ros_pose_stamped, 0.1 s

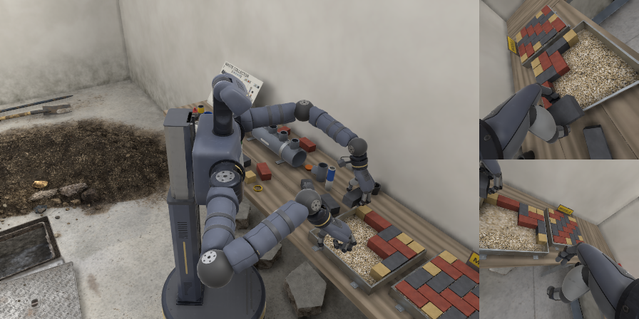R 410 -380 1008, 0 0 -100, 100 -1 0, 54, tips 15 12 124, 24 81 126, 6 81 125, -10 40 66, -22 39 59. L 588 -16 905, -16 21 -96, -58 77 27, 44, tips 15 -17 124, 23 -76 126, 7 -76 126, -10 -43 56, -22 -42 51. Base. Camera 105 -1173 1875, 1 83 -56, 100 1 2
right_pose: {position: {x: 0.4096, y: -0.3796, z: 1.0079}, orientation: {x: 0.709, y: 0.705, z: 0.000, w: 0.002}}
right_gripper: {position: 0.0540}
right_thumb: {thumb_x: 0.0150, thumb_y: 0.0123, thumb_z: 0.1241}
right_index: {index_x: 0.0237, index_y: 0.0812, index_z: 0.1255}
right_middle: {middle_x: 0.0062, middle_y: 0.0813, middle_z: 0.1253}
right_ring: {ring_x: -0.0102, ring_y: 0.0403, ring_z: 0.0661}
right_little: {little_x: -0.0215, little_y: 0.0391, little_z: 0.0594}
left_pose: {position: {x: 0.5875, y: -0.0160, z: 0.9047}, orientation: {x: 0.316, y: -0.939, z: -0.126, w: 0.044}}
left_gripper: {position: 0.0443}
left_thumb: {thumb_x: 0.0150, thumb_y: -0.0170, thumb_z: 0.1241}
left_index: {index_x: 0.0233, index_y: -0.0763, index_z: 0.1255}
left_middle: {middle_x: 0.0070, middle_y: -0.0762, middle_z: 0.1256}
left_ring: {ring_x: -0.0105, ring_y: -0.0428, ring_z: 0.0559}
left_little: {little_x: -0.0219, little_y: -0.0416, little_z: 0.0512}
base: {forward: 0.0000, left: 0.0000, turn_left: 0.000}

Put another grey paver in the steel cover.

right_pose: {position: {x: 0.4093, y: -0.3795, z: 1.0082}, orientation: {x: 0.709, y: 0.705, z: 0.001, w: 0.003}}
right_gripper: {position: 0.0535}
right_thumb: {thumb_x: 0.0152, thumb_y: 0.0122, thumb_z: 0.1241}
right_index: {index_x: 0.0237, index_y: 0.0811, index_z: 0.1255}
right_middle: {middle_x: 0.0062, middle_y: 0.0812, middle_z: 0.1253}
right_ring: {ring_x: -0.0102, ring_y: 0.0403, ring_z: 0.0662}
right_little: {little_x: -0.0214, little_y: 0.0394, little_z: 0.0587}
left_pose: {position: {x: 0.5999, y: -0.0618, z: 0.8875}, orientation: {x: 0.300, y: -0.945, z: -0.127, w: 0.037}}
left_gripper: {position: 0.0291}
left_thumb: {thumb_x: 0.0186, thumb_y: -0.0532, thumb_z: 0.1131}
left_index: {index_x: 0.0212, index_y: -0.0544, index_z: 0.1197}
left_middle: {middle_x: 0.0060, middle_y: -0.0545, middle_z: 0.1177}
left_ring: {ring_x: -0.0107, ring_y: -0.0431, ring_z: 0.0556}
left_little: {little_x: -0.0215, little_y: -0.0416, little_z: 0.0512}
